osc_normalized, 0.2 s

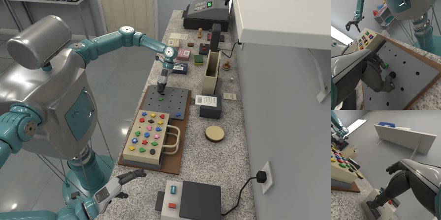R 490 -316 154, 58 52 -63, 45 45 77, 96, tips 15 -12 123, 21 106 124, 4 106 125. L 480 314 53, 0 0 -100, 17 99 0, 16, tips 17 -25 107, 17 -69 108, 6 -43 74. Base. Camera 654 -612 859, -12 69 -72, 99 17 0

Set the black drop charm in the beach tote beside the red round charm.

[0.000, 0.000, 0.000, 0.000, 0.000, 0.000, -1.00, 0.000, 0.000, 0.000, 0.000, 0.000, 0.000, 0.000, 0.000, 0.000, -0.001, 0.000, -0.028, 0.000, 0.000, 0.000, 0.66, 0.000, 0.000, 0.000, 0.000, 0.000, 0.000, 0.000, 0.000, 0.000, 0.000, 0.000, 0.000]
